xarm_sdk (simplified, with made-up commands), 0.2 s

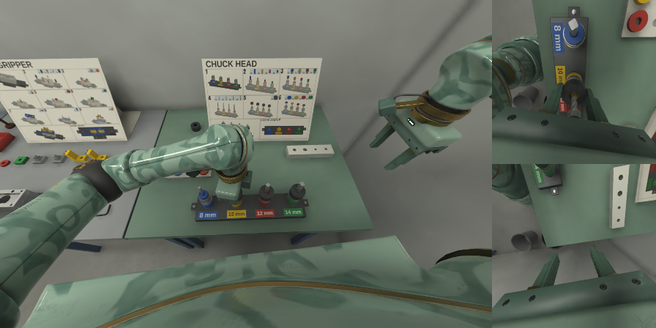R 321 -378 215, 0 0 -100, 100 -1 0, 58. L 311 -1 106, 0 0 -100, 95 -31 0, 40. Base. Camera 122 -9 542, 54 -7 -84, -12 -99 0
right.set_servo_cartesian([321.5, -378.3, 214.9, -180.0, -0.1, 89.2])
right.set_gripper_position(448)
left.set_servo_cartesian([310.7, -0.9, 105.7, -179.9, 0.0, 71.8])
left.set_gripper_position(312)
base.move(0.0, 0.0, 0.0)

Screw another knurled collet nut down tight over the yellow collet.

right.set_servo_cartesian([321.0, -378.0, 215.4, -180.0, -0.1, 89.3])
left.set_servo_cartesian([309.8, -1.0, 106.6, -179.8, 0.0, 45.3])
left.set_gripper_position(243)
